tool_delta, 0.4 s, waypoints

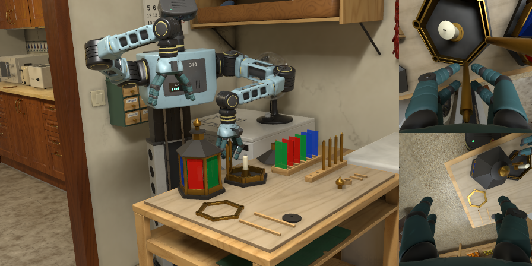R -104 243 1480, 0 100 0, 91 0 42, 112, tips 19 -66 131, 19 66 131, -19 66 131, -19 -66 131. L 89 524 1737, 0 100 0, -88 0 -47, 18, tips 19 17 131, 19 -17 131, -19 -17 131, -19 17 131. Base. Camera 616, -1 24 97, 100 6 0

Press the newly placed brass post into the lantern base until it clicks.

R501500500500500500500 L500500521500500500499t500501499i500500500m500500500r500500500 B500500500
